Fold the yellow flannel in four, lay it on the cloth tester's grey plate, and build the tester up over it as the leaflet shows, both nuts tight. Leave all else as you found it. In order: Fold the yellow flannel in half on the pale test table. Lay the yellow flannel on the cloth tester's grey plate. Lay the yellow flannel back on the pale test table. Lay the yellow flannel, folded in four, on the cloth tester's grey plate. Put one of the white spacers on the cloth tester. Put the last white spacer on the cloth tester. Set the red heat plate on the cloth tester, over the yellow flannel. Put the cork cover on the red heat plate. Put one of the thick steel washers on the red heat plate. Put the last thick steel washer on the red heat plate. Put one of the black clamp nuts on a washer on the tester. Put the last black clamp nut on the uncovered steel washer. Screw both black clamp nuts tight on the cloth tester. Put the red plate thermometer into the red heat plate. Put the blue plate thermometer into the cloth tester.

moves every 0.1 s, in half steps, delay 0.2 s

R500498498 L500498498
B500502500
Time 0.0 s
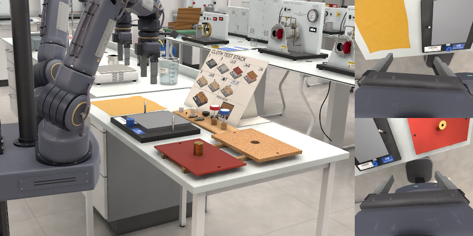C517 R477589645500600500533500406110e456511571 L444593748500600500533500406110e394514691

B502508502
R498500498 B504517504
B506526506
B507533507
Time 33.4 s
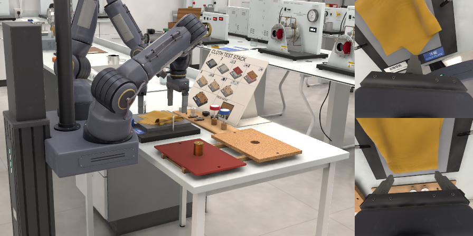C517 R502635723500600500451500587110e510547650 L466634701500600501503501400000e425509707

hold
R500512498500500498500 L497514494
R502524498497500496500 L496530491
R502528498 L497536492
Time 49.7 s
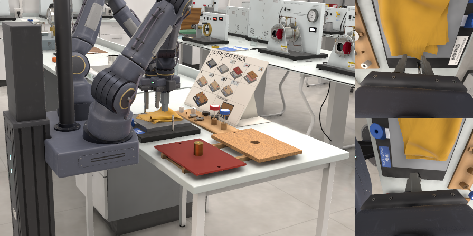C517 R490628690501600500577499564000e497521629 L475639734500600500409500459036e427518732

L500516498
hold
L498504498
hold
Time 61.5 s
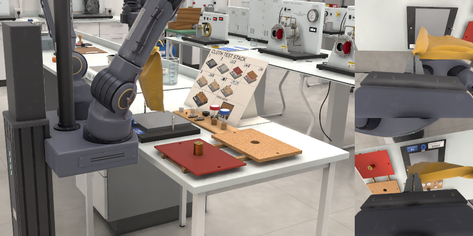C517 R475571689500600500454500589002e492515613 L455571728501600500545500411002e377511714

L500500498
hold
hold
L498498498
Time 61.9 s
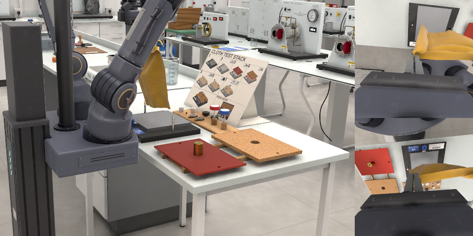C517 R475569688500600500450500587002e492514612 L453570727500600500549500413002e376511713

hold
hold
L497498496
hold
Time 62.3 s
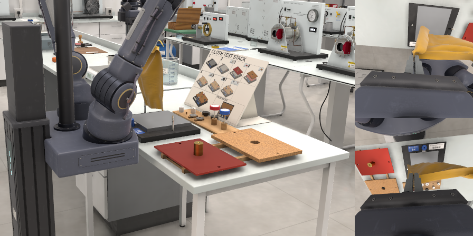C517 R475569688500600500450500587002e492514612 L453570727500600500549500413002e376511713

hold
hold
hold
hold
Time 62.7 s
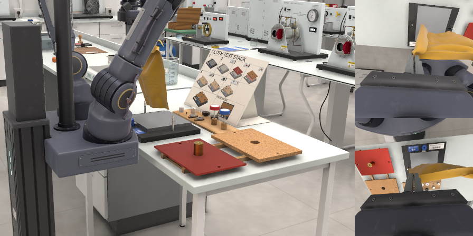C517 R475569688500600500450500587002e492514612 L453569727500600500549500413002e376511713

hold
hold
hold
hold
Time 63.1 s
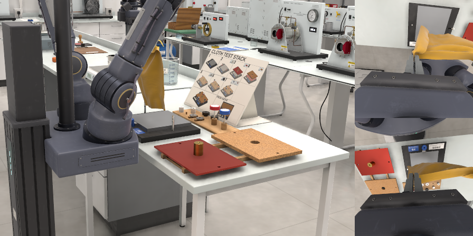C517 R475569688500600500450500587002e492514612 L453569727500600500549500413002e376511713

hold
hold
hold
hold
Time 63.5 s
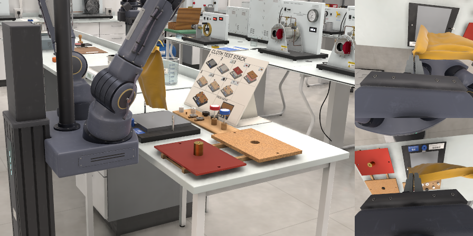C517 R475569688500600500450500587002e492514612 L453569727500600500549500413002e376511713

hold
hold
hold
hold
